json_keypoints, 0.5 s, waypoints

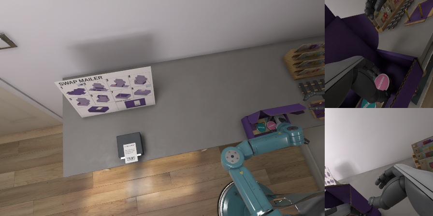R 536 -237 952, 12 93 -34, 99 -13 0, 36, tips 15 22 125, 21 72 126, 4 72 125. L 502 -81 829, 0 0 -100, -89 46 0, 40, tips 16 -17 124, 21 -74 125, 4 -72 125. Base. Camera 412 571 1812, 34 -11 -93, -30 -95 0
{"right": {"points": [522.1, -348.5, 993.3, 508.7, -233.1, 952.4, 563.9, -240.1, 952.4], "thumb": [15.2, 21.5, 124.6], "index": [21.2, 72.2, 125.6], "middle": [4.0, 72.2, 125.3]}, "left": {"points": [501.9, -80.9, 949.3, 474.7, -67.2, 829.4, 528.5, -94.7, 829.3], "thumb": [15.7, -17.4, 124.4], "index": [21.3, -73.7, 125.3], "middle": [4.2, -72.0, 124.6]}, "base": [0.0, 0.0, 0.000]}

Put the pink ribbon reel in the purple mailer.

{"right": {"points": [523.6, -348.6, 995.0, 508.7, -233.8, 953.0, 563.8, -240.1, 952.9], "thumb": [15.4, 21.4, 124.8], "index": [21.2, 72.5, 125.2], "middle": [3.9, 72.6, 125.5]}, "left": {"points": [502.3, -81.8, 949.4, 472.5, -66.8, 829.5, 531.4, -96.9, 829.4], "thumb": [15.8, -14.1, 124.5], "index": [21.4, -77.2, 125.4], "middle": [4.0, -75.0, 124.8]}, "base": [0.0, -0.2, 0.000]}
